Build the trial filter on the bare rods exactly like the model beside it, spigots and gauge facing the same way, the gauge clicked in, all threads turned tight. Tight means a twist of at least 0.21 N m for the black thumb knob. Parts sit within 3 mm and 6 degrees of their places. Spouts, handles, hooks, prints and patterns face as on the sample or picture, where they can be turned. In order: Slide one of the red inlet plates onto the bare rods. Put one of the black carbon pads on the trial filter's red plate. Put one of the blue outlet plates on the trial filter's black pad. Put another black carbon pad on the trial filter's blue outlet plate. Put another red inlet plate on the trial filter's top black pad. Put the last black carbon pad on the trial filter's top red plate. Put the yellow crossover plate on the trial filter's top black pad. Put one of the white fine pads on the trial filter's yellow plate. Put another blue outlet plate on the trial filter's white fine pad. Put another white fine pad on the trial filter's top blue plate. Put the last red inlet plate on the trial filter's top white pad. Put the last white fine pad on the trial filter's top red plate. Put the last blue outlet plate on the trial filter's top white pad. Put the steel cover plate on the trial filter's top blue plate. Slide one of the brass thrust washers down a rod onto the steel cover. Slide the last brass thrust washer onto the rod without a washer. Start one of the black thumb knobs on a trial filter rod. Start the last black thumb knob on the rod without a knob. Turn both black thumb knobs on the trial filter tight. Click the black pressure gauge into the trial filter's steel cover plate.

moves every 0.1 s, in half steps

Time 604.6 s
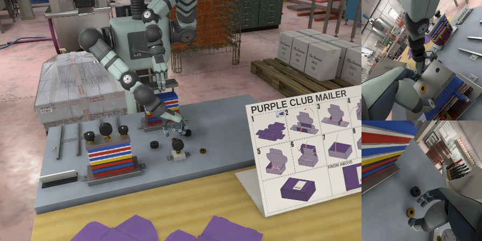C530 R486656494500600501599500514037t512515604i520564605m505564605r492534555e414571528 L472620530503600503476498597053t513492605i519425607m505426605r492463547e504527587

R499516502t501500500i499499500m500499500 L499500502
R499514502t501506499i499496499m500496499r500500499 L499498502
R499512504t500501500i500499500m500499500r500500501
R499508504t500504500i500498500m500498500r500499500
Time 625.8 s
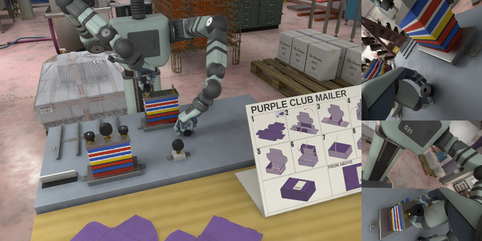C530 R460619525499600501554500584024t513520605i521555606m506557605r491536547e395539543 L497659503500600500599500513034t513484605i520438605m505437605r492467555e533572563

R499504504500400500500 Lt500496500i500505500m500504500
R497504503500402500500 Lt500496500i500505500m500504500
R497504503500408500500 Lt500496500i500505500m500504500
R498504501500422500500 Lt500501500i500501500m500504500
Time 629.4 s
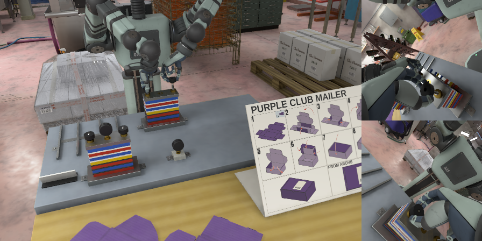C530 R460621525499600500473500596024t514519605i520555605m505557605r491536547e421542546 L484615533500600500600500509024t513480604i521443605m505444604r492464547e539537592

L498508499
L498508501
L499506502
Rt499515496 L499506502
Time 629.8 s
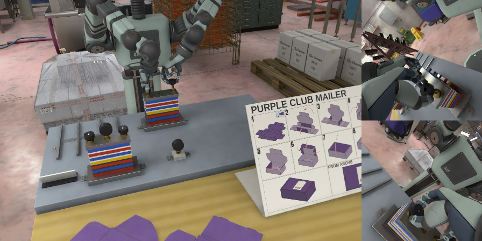C530 R460621525499600500473500596024t513519605i520555605m505557605r491536547e421542546 L484617532501600501600499509024t513480604i521443605m505444604r492464547e538538590

L499506502
L499506502
L499504502
hold
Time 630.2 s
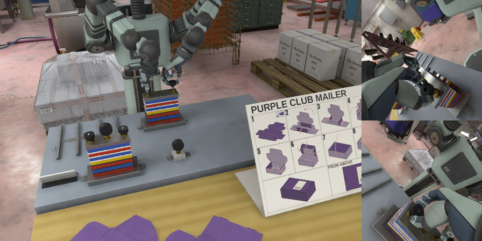C530 R460621525499600500473500596024t513520605i520555605m505557605r491536547e421542546 L484618532501600501600499509024t513480604i521443605m505444604r492464547e538538590

hold
Rt499511498i499494499m501496499 L499500502498464499500e516502515
R499500502500498500500t500504500i499498500m500499500 L499502502498428499500
Rt500499500i500500499m499500500 L501502504500410500500t502486497i498508499
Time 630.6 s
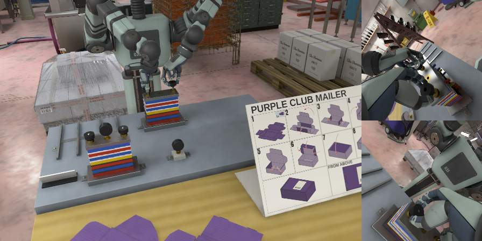C530 R460621525499600500472500596025t513519605i520556606m505557605r491536547e421542546 L485619532501600501590499543024t513480604i521443605m505444604r492464547e541537594

Ri500500499m499500500 L501502502500404500500t502485496
R499500502500496500500t500499500i500501500m500501500 L500502500500400500500i498508498
R500500500501492498500m500501500 L499502502500400500500m500505499
R500500500501492498500t500497500i500503500m500503500 L499502502498400499500i499509497
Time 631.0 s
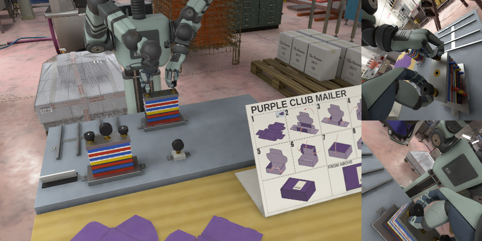C530 R460621525500600500469499595028t514517605i521558606m505559605r491536547e422542546 L485620533501600502536498593024t513480604i520442605m505443605r492464547e534530598

R498500499500490500500t499495500i500508500m500507500r500499502 L499502502498398499500
R498498501500482500500t499496500i499509500r500498505 L499502502500398500500
R498498501500474500500t499498500i499506500m501504500r501498506 L499502504500400500500
R499496502500470500500i499501500r501499505 L499502504498408501500
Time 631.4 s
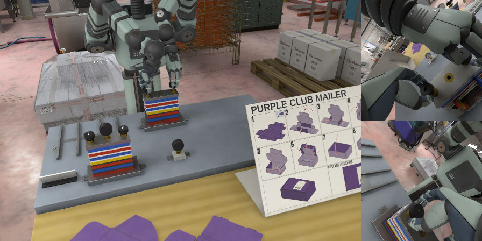C530 R460621525500600501454499589040t513513605i520566605m505565605r492534552e426542548 L486620533501600502462499592024t513480604i520443605m505444605r492464547e507522596

R499496502500470500500t500501500i500499500r500499504 L499502504498422501500
R499498502500482500500 L499506502500454500500
L499508502500484500500
hold
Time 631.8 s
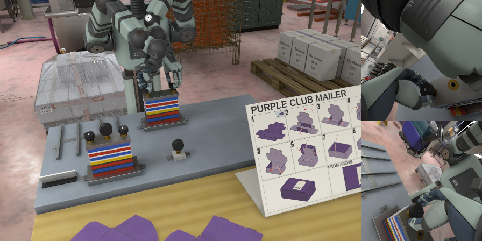C530 R460621525500600501445499583038t513514605i520565605m506565605r491534555e429542550 L486622533501600501437500578024t513480604i520443605m505444605r492464547e495524592

L499502502
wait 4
R500500500
hold
R499500502
hold
hold
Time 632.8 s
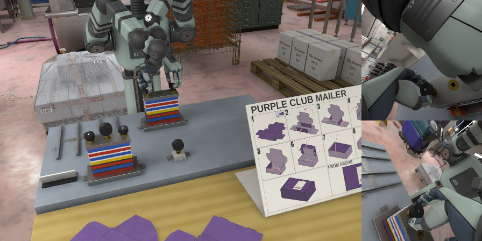C530 R460621525500600501445499583038t513514605i520565605m506565605r491534555e429542550 L486622533501600501437500578024t513480604i520443605m505444605r492464547e495524592

Rt500503500i500498500m500498500 L499502502500502500500m500506498
R499500502498504499500t500506500i500495500m500495500 L499502502500504500500
Ri500495500 Lt502484496
R499498502500506500500t500506500i500495500m500495500 L499502502502504501500
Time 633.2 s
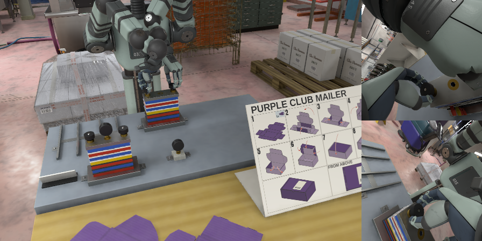C530 R460621525500600500447500585030t513518605i520560605m506560605r491534555e429542550 L486622533501600501438500579024t513480604i520443605m505444605r492464547e495523592

R499498502500514500500t500501499i500494500m500495500 L499502502502510501500
R498500501500530500500i500494500m500495500 L499502502500518500500
R499500502500564500500t500505499i500499500m500499500 L498502501499540502500
R500500500500596500500t501512498i499498499m500497499r500500499 L498502501499562502500e574500505
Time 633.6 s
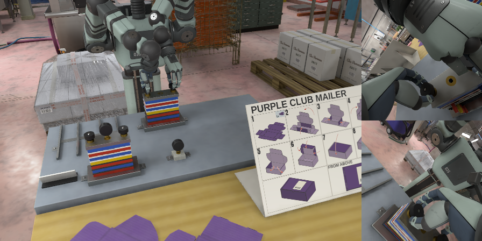C530 R460621525500600500481500598027t512518605i520557606m506559606r491534555e422542546 L486622533501600501458499591024t513480604i520443605m505444605r492464547e500523593

R500500500501610498500t502518496i499495498m499495498r500500497 L496502501500572500500
R499498502499612498500t503518496i499492498m499492497e387494481 L496502501500574500500
R499498502498612499500t502517496i499491498 L495502503500578500500
R499498502500610500500r500500498 L495502503500584500500
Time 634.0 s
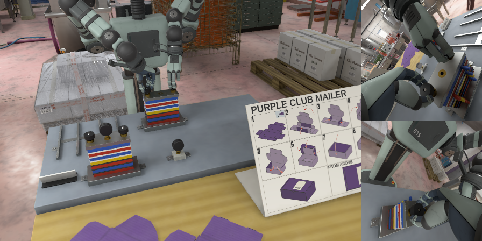C530 R460621525499600500562500579025t513521605i520558606m505559605r491534552e398540542 L485622533501600501513499599024t512480604i520443605m505444605r492464547e520525596

R501498502500612500500r500500498 L497502503501588502500
R501498502500612500500r500500498 L499502504501592502500
R501498502498612499500r500500498 L499502504500600500500
R500500500498612499500e466480530 L499502504500606500500e547546476
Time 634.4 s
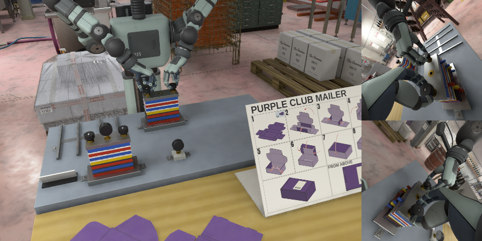C530 R460621525499600500600501505025t512521605i520558605m505558605r491534550e381537548 L485621533501600501575499566024t512480604i520443605m505444605r492464547e539534597

R500500500501608498500r500501498 L501502504500610500500
R500500500500602500500 L501502504500614500500t504484496
R500500500500596500500 L501502504500614500500
R500500500500592500500r500501499 L503500505502614501500
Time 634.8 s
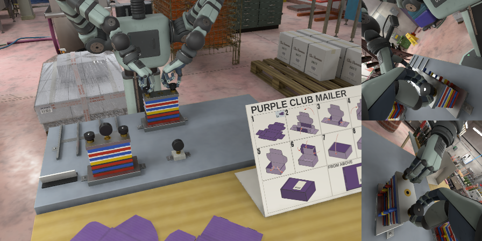C530 R460621525500600501576501435025t513521605i520558606m505558605r491535548e386529555 L484621533501600500599499487024t513480604i520443605m505443605r492464547e538540587

R500500500500586500500 L503500505502612501500
R500500500498582499500 L503500505500614500500m499508497
R499500502500578500500 L503498505501614498500
R499500502500576500500m500494498r500501499 L503498503501614498500
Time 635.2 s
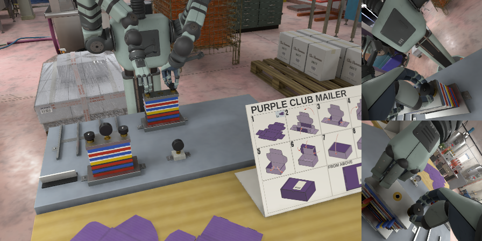C530 R460621525500600501525501403025t513520605i520558606m505558605r491535548e407522566 L484622533500600500554500416024t512480604i520442605m504444605r492464547e519541574

R500500500500574500500 L501498502501614498500
R499500502500566500500e562516508 L501496502501606498500i499510498
R499502502500540500500 L501496502501566498500m501507498
R499502502500514500500
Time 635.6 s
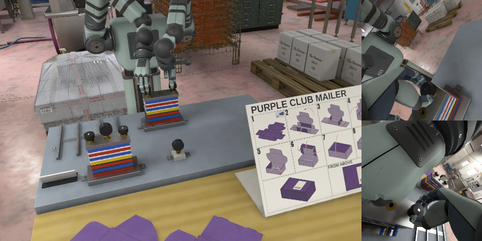C530 R460621525500600500486500401025t513520605i520557606m505558605r491536547e420524570 L484622533501600501496501400024t513480604i520443605m505444605r492464547e497541571

L504496501
L504496501500500500500
R499500502502500501500
hold
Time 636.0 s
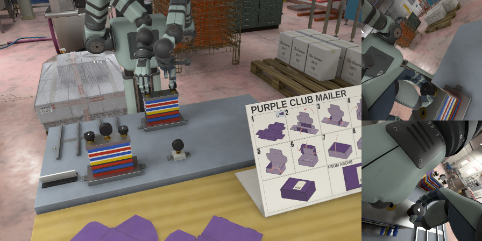C530 R460621525500600500486500401025t513520605i520558606m505558605r491536547e421524570 L484622533501600501496501400024t513480604i520443606m505444605r492464547e497541570

hold
Rt500513497i499494499m500495499 L504498501498498499500t502488497i499507498m500505498
R499500502500498500500t500504499i500498499m500498499 L504498501498496499500t501496499i500502499m500502499
R499500502500496500500t500499500i500501500m500501500 L504496501500494500500t500501500i500499500m500499500
R500502500500496500500 L502498501500492500500
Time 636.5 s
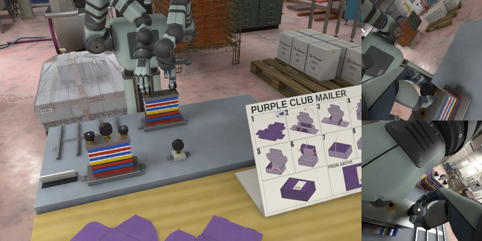C530 R460621525500600501487500401027t513519605i521559605m505559605r491536547e420524570 L484622533501600501498501400026t512481604i520442605m505443605r492464547e497541570

R499500502500492500500t500499500i500501500m500501500 L502498501498484499500t501500500i500499500m500499500
R499500502500482500500i500501500m500501500 L502498501498470501500t501501500i500499500m500499500
R499500502500460500500t500498500i500503500m500503500 L501498502499438502500t501503500i500497500m500497500
R502500501500438500500t499494500i500506500m500506500r500499502 L501500502500404500500t501506500i500494500m500493500r500501502
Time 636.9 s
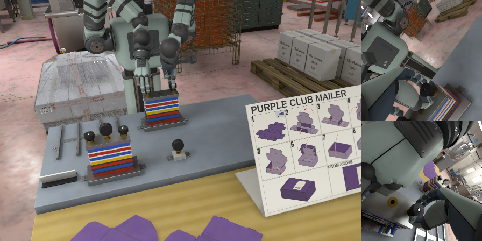C530 R460622525500600501504501400030t514518605i521560606m505560605r491536547e416523569 L485621533500600500525500403030t512483604i520440606m505441605r492464547e506541571

R501498502500428500500t499495500m500505500r500499504 L501500502500390500500t501506500m500494500r500501504
R499498504500426500500t499497500i499503500r500499505 L501500502499388502500t500502500r500501504
R498496501499422498500r500499505e399524446 L499498502499386502500m500499500r500501505e608502552
R498498501499420498500r500499504 L497498503500388500500r500501505
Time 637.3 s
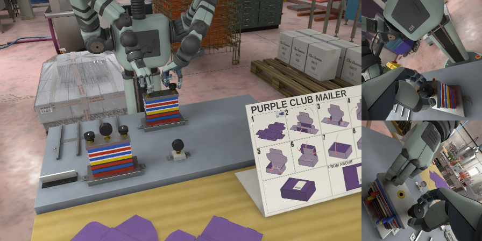C530 R460621525500600501557501418039t513513605i520565606m505565605r491535552e396525560 L485622533500600501590500456039t513487604i520435606m505435605r492466551e530541580

R498500501500414500500t500501500r500499503 L498498501500388500500
R499498502499408502500 L498498499500388500500
R499496502498402499500r500500501 L500498500500388500500r500500501
R498498501498394499500 L499498502498388499500
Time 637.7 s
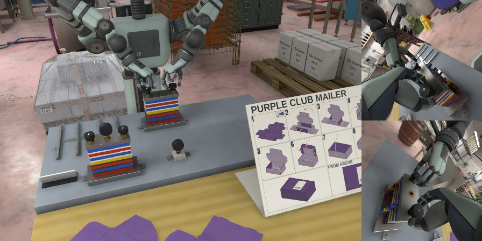C530 R460621525500600501596500473039t513514605i520565606m505565605r491534555e380534550 L485621533501600502592499539039t513487604i520435606m505435605r492466555e542539593

R498500499500390500500 L498498501498394499500e486472527
R498498499500388500500 L498498499500398500500
R498500501500386500500 L499498498500402500500
R497500503500386500500 L498498499498408499500
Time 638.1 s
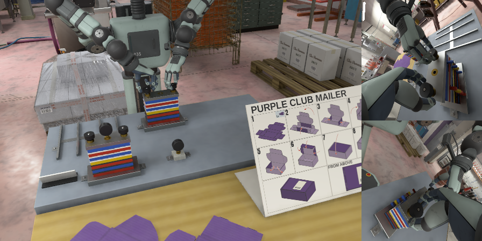C530 R460622524500600500584500554038t513514605i520565606m505565605r491534555e387540543 L485621533501600502538498593039t513487604i520435606m505435605r492466555e533530597

R499498504500386500500 L498498501498416501500
R499498504500386500500 L497498503498420501500
R501500504500388500500 L497498503499422502500
R499500504499388502500 L498498501499424502500
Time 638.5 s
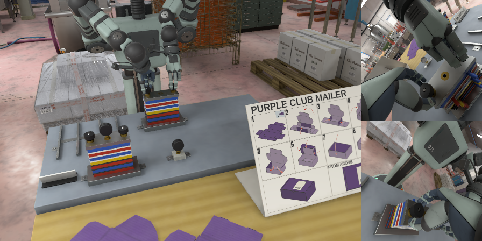C530 R460622524500600500513500599038t513514605i520565606m505565605r491534555e409542542 L485621533500600501477499597039t513487604i520435606m505435605r492466555e510523594

R499498504499388502500 L499498502500428500500
R501498504500398500500 L499498504500434500500
R499498504500438500500 L497498503499460502500
R499498502500478500500 L498500501500486500500
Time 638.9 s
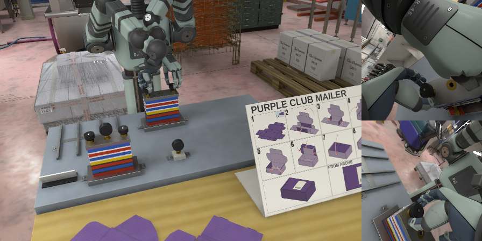C530 R460621525500600501445500584038t513514605i520565606m505565605r491534555e429542550 L485621533500600500437500578039t513487604i520435606m505435605r492466555e495524592

L499500502500498500500
hold
hold
R499500504500504500500t500502500i500498500m500499500 Lt500498500i499502500m500502500
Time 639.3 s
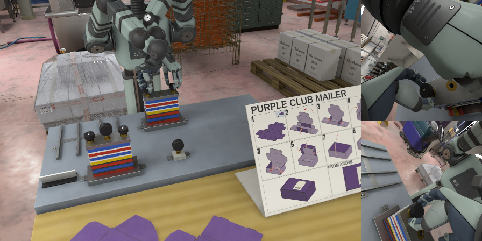C530 R460621525500600501444500583038t513514605i520565606m505565605r491534555e430542550 L485621533500600501436500577039t513487604i520435606m505435605r492466555e495524592

Rt500506500i500495500m500495500 L499500502500502500500t500495500i499506500m500505500
R499500502500504500500i500495500 L499500502500504500500m500505500
R499498502500508500500t500506500i500494500m500495500 L499500502500504500500t500495500i500506500m500505500
R499498502500516500500t500501500i500494500m500495500 L499498502500508500500t500496500i500501500m500500499
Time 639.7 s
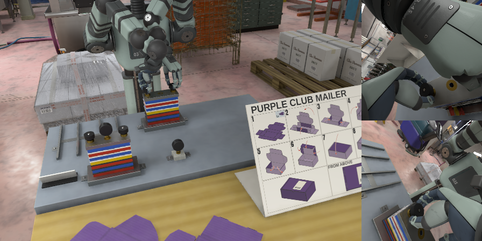C530 R460621525500600501448499585029t513519605i520560606m505560605r491534555e428542550 L485622533500600501438500578030t513482605i520440606m505439606r492466555e495524592

R497500503498528499500i500494500m500495500 L498498501500518500500t500496500m500499500
R499500504498562499500t501506498i500498499m500499499 L498498501500540500500t499500500i500502500m500501500
R499500502500596500500t501513497i500497499m500497499r500500499 L499498502500562500500t500496499i500506499m500505499e572498509
R500500500500610500500t502519495i499495498m500495498r500500498 L502500501500570500500t500492498i500507499m500506499r500500497
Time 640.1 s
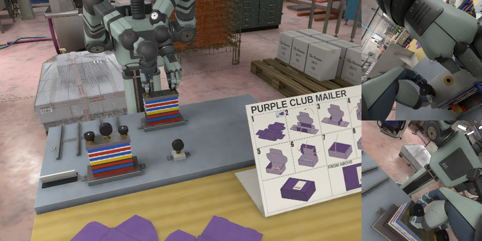C530 R460622525500600500491500600026t512519605i520558605m505559605r491534555e416542544 L485621533500600501463499593027t513480605i520441606m505440605r492466555e504523594

R499498502500612500500t502515496e384500477 L502500501500574500500t500493498i500505499m500504499
R501498502501612498500i499493498m500493498r500500498 L501500502498578499500t500491498
R501498502500612500500r500500498 L501500502500580500500t500489497i499503499m500503499r500500498
R501498502500612500500r500500498 L503500503500586500500t500488497i499504499m500504499r500500498
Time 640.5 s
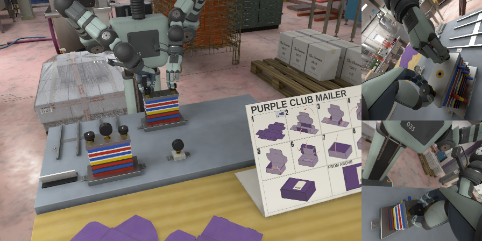C530 R460622525499600501570500571025t513521604i520558605m505559605r491534552e391541541 L484621533500600501521499598024t513480604i520444605m505442605r492466552e527527597

R502498501498610499500t502515496i499492498m499493497r500500498 L504502501500592500500t500487497i499505499m500505499r500500498
R502498501498610499500r500500498 L504500501500598500500t500486496i499506498m500506498r500500498e571552492
R502498501500612500500r500501498 L504500501500604500500r500500498
R502498499500608500500m500493498r500501498 L502502499500608500500r500499498
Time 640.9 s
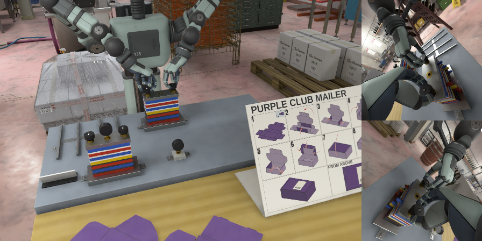C530 R460622525499600501600501494024t513521604i520557605m505559605r491534550e378537548 L484621533500600501581499559024t514479604i520443605m505442605r492466550e543537596

R501500498500604500500e530464532 L502500499500614500500
R501500498500598500500t502516496r500501498 L502500501501616498500
R501500498500590500500 L500500500501614498500t498487497r500499499
R500500500498586499500t501511498i498495499m500496499 L500500500500614500500
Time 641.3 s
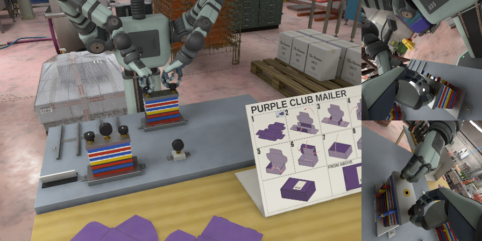C530 R460622525499600501570501429024t513521604i521557605m505558605r491536548e390528556 L485621533500600500597500477024t515478604i520443605m505441605r492465548e535541583

R500500500498582499500t500512497 L500500500501614498500
R498500499500578500500t501514497i499494499m500495499 L498500499501614498500
R498500499501576498500t501513497i499495499m500496499 L496498501501612498500r499499499
R498500499501574498500t501514496i499494498m500495498 L496498501501614496500
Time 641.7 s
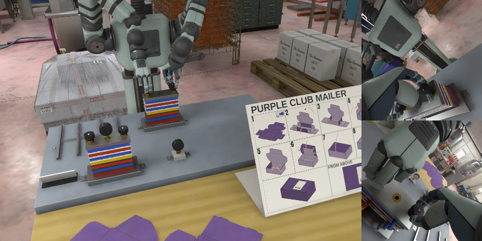C530 R460622525500600500517500402025t513520605i520557605m505558605r491536547e411523566 L485622533499600500545501411024t513478604i520443605m505441605r492464547e514542572

R498500501500566500500t501516496i499494498m500495498 L495498503501606496500
R498500501500540500500t501517495i499493498m500494498 L495498503501564498500
L495498503501524498500
hold
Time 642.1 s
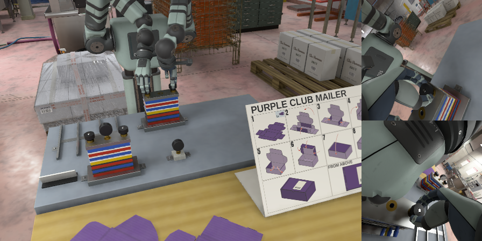C530 R460622525500600500486500401024t513520604i520557605m505558605r491536547e421524570 L485622533500600501496501400024t514479604i520443605m505441605r491464547e497541570

hold
Rt501513497i499495499m500496498 L497498503498496499500t499490497i500505499m500505498
Rt500504500i500498500m500498500 L497498503498494499500t500497500i500502500m500502500
R498500501500498500500t500499500i500501500m500501500 L497498503500494500500t500501500i500499500m500499500
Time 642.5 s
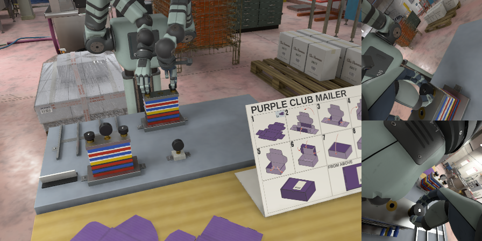C530 R460622525500600500486500401025t513520605i520557605m505559605r491536547e421524570 L485622533500600500497500400024t513479604i520443605m505441605r491464547e497541571

R498500501502494501500 L497498503500494500500
R498500501502490501500i500501500m500501500 L498498501500486500500i500499500m500499500
R497500503501482498500t500500499i500501500m500501500e480500484 L498498501500470500500t500500499i500498500m500499500
R497500503501460498500t500498500i500503500m500503500 L497500503500436500500t500503500i499496500m500497500
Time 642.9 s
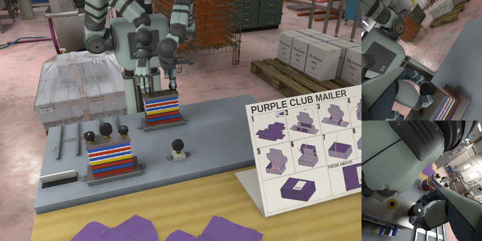C530 R460622525500600500494500400029t514518604i520559605m505560605r491536547e418524569 L485622533500600500510500400028t514481604i520441605m505440605r491464547e501541570

R498500501500440500500t499495500i500506500m500505500r500499502 L499500504500404500500t500506500i499494500m500495500r500501502
R500498500500430500500t499494500r500499504 L499500502500390500500t499505500i499494500m500496500r501502505
R501498502500426500500t499497500r500499504 L501500502500388500500t499503500i500497500m500498500r501502506
R499498504500422500500r500499505 L499498502500388500500r500501505
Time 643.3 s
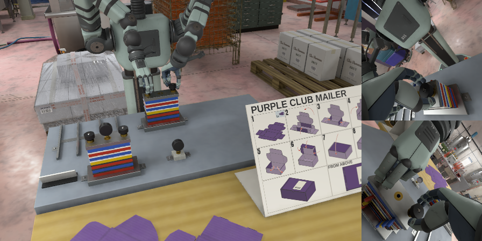C530 R460622525500600501543501410039t513513604i520564605m505564605r491535551e402524562 L485622533501600501578500437038t513486604i519435605m505435605r492466551e524541576

R497498503500418500500t500501500r500499504 L498498501499388502500r500500504e591500558
R498498501500412500500r500499503 L498498501499386502500r500500503
R498500499500408500500r500500502 L499500502500388500500
R498498499498402499500 L498498499498388499500
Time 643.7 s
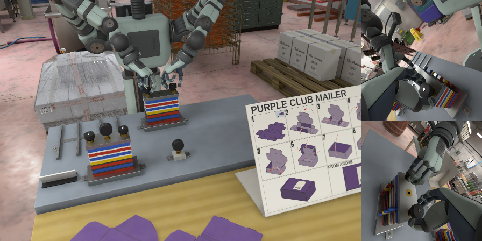C530 R460622525499600501589501455038t513514604i520565605m505565605r491534555e382532552 L485622533500600501598499518039t513486604i520435605m505435605r492466555e540539590

R498498501498394499500 L498498499498388499500
R498498501500390500500 L499498502500392500500e486472527
R499500502500388500500 L498498499500398500500
R499500502500386500500 L499498498498404499500
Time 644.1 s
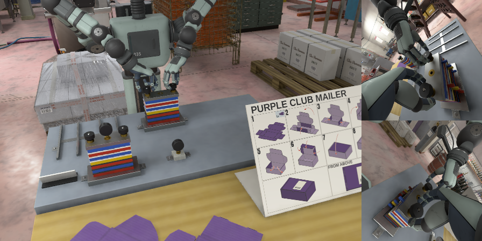C530 R460622525499600500594500535038t513514604i520565605m505565605r491534555e382539544 L485622533501600501554498584039t513486604i520435605m505435605r492466555e537533597

R498500501500388500500 L498498499498410501500
R497500503500388500500 L497496503499414502500
R499498504500388500500 L497496503500420500500
R499498504500388500500 L498498501500422500500
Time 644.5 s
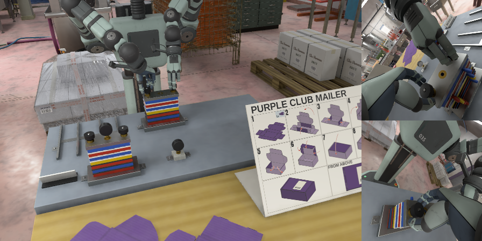C530 R460622524500600500534500594038t513514604i520565605m505565605r491534555e403541541 L485621533501600501491499600039t513486604i520435605m505435605r492466555e515524595

R501500504499388502500 L498500501499424502500
R501500504499388502500 L499498502499428502500
R501498504499396502500 L499498504499434502500
R499498504500436500500 L499500504498458499500
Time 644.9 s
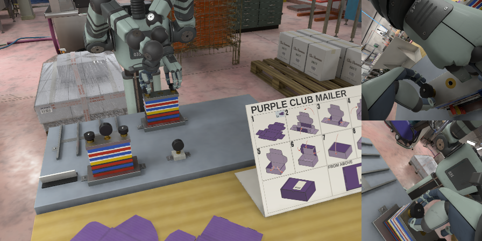C530 R460622525500600500452500588038t513514604i520565605m505565605r491534555e427541549 L485621533500600501441499580039t513486604i520435605m505435605r492466555e496523592

R499498502500480500500
R498498501500498500500
R498500501
R499500502 L499498502
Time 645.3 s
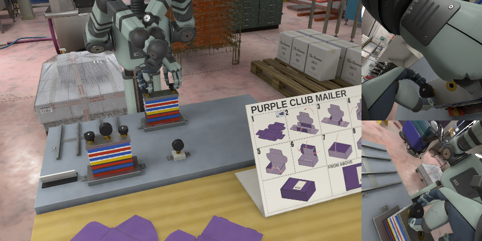C530 R460622525500600500444500583038t513514604i520565605m505565605r491534555e430541551 L485622533501600500436500577039t513486604i520435605m505435605r492466555e494524592

hold
Rt500503500i500497500m500497500 Lt500497500i500503500m500503500
R499498502500502500500t500505500i500495500m500495500 L499500502500502500500t500495500i500505500m500505500
R499500502500504500500 Lm500505500
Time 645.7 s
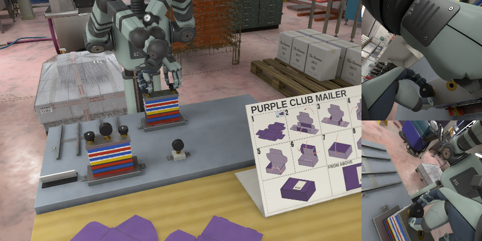C530 R460622525500600500445500583034t513516604i520562605m505562605r491534555e430542550 L485622533501600500436500577034t513484604i520438605m505438605r492466555e494524592

R499500502500506500500t500504500i500495500m500496500 L499500502500504500500t500496500i500504500m500505500
R499498502500510500500t500504500i500495500m500496500 L499498502500508500500t500496500i500504500m500505500
R499498502500520500500t500504500i500495500m500498500 L499498502500512500500i500504500m500499500
R499500502498546499500t500500499i500499500m500499500 L499498502500528500500t500501500i500505500m500499500
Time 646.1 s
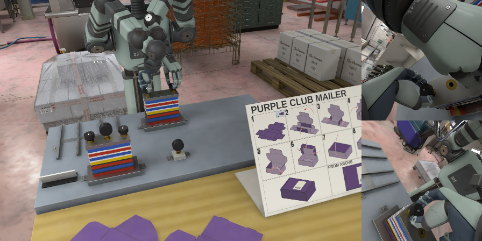C530 R460622525500600501453499588027t513519605i520558606m505559605r491534555e427542549 L485622533501600500441500581028t513481605i520442605m505440606r492466555e496523592

R499500502498580499500t500506499i499497499m500497499r500500499 L499500502500550500500t500495499i500502499m500504498
R499500502501604498500t501512497i499495498m500494498r500500497 L499500502500566500500t500490498i500504499m500507498r500500497
R499500502501612498500t502515496i499492498m499492497 L499500502500572500500t500492499i500502499m500505499e600510506
R499498502500612500500 L501500502500576500500t500492498i500503499
